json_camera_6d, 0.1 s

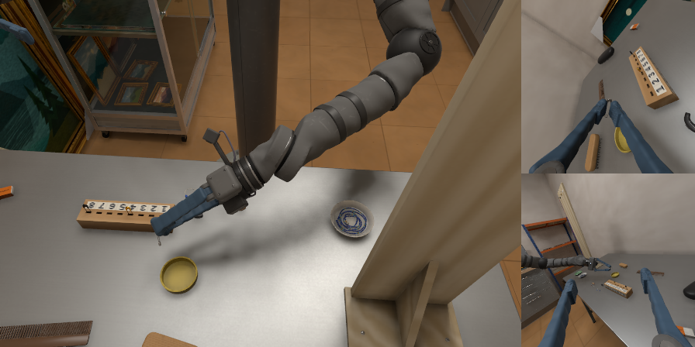R -513 -228 669, 72 59 -37, -70 64 -33, 124. L -174 92 621, -86 51 7, 17 14 97, 6. Camera 647, -1 -62 -78
{"right": {"position": [-0.513, -0.228, 0.669], "rotation": [-0.045, -0.497, -0.867, -0.695, 0.638, -0.330], "gripper": 0.124}, "left": {"position": [-0.174, 0.092, 0.621], "rotation": [-0.484, -0.850, 0.210, 0.169, 0.144, 0.975], "gripper": 0.006}}

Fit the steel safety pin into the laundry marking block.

{"right": {"position": [-0.513, -0.228, 0.669], "rotation": [-0.044, -0.497, -0.867, -0.695, 0.638, -0.330], "gripper": 0.124}, "left": {"position": [-0.178, 0.080, 0.623], "rotation": [-0.498, -0.864, 0.069, -0.051, 0.109, 0.993], "gripper": 0.006}}
